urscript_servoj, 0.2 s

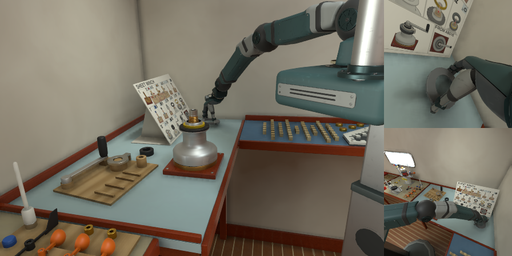R joints 4 88 41 13 0, 819 -38 30, 2 0 -100, 100 -7 2, 96, tips 15 -10 124, 22 101 125, 4 102 126. Torso joints 769. Base. Camera -328 659 408, 85 -44 -30, -47 -88 -4
servoj([0.0700, 1.5339, 0.7092, 0.2277, -0.0012])
rq_move(0)
set_thumb([0.015, -0.010, 0.124])
set_index([0.022, 0.101, 0.125])
set_middle([0.004, 0.102, 0.126])
set_torso([0.769])
set_base([0.000, 0.000, 0.0000])

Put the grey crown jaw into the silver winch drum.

servoj([0.0435, 1.3528, 1.0180, 0.1003, 0.0001])
rq_move(38)
set_thumb([0.016, 0.010, 0.127])
set_index([0.021, 0.084, 0.127])
set_middle([0.004, 0.097, 0.126])
